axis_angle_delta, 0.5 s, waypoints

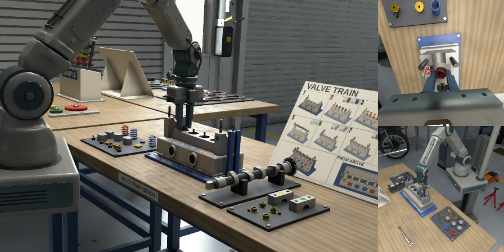R 531 226 939, 0 0 -100, 95 32 0, 25. Base. Camera 50 -1123 1244, 34 92 -21, 94 -34 4

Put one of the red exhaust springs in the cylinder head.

position: -0.1 0.1 -0.3; rotation: -0.74 -0.22 -0.63 0.1; gripper: 3.8
base: 0.0 0.0 0.0
